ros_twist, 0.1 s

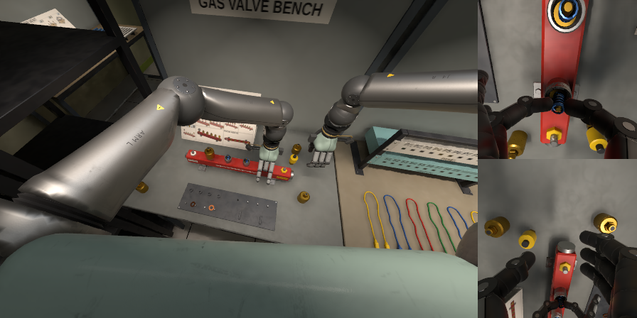R 517 -292 178, -1 1 -100, -100 -2 1, 55, tips 0 -37 144, 23 35 146, 0 36 147, -23 36 147. L 518 -106 100, 1 -1 -100, 98 -18 1, 10, tips 0 16 128, 23 -86 141, 0 -12 131, -23 -90 139. Base. Head 2 57. Camera 126 0 747, 54 3 -84, 4 -100 0

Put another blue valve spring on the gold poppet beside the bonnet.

right_twist: {linear: {x: 0.000, y: 0.000, z: 0.000}, angular: {x: 0.00, y: 0.00, z: 0.00}}
right_gripper: {position: 0.055}
right_thumb: {thumb_x: 0.000, thumb_y: 0.000, thumb_z: 0.000}
right_index: {index_x: 0.000, index_y: 0.000, index_z: 0.000}
right_middle: {middle_x: 0.000, middle_y: 0.000, middle_z: 0.000}
right_ring: {ring_x: 0.000, ring_y: 0.000, ring_z: 0.000}
left_twist: {linear: {x: 0.000, y: 0.000, z: 0.000}, angular: {x: 0.00, y: 0.00, z: 0.00}}
left_gripper: {position: 0.000}
left_thumb: {thumb_x: 0.000, thumb_y: 0.000, thumb_z: 0.000}
left_index: {index_x: 0.000, index_y: 0.000, index_z: 0.000}
left_middle: {middle_x: 0.000, middle_y: 0.000, middle_z: 0.000}
left_ring: {ring_x: 0.000, ring_y: 0.000, ring_z: 0.000}
cmd_vel: {linear: {x: 0.000, y: 0.000}, angular: {z: 0.00}}
head: {pan: 0.00, tilt: 0.00}
